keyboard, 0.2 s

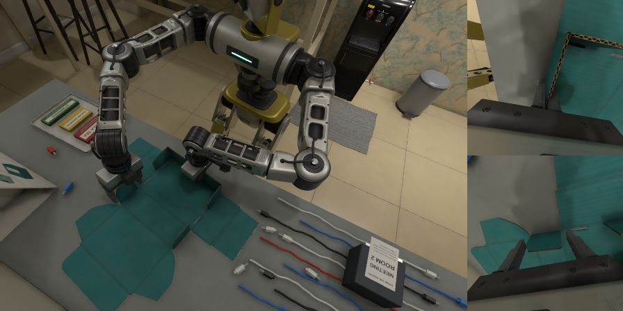R -273 686 320, -8 99 -11, 58 14 80, 80. L -52 707 382, 2 100 2, -59 3 -81, 3. Base. Camera 1579, 7 83 56, 100 -8 0

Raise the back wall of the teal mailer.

R> a1 f1 s1 L> x2
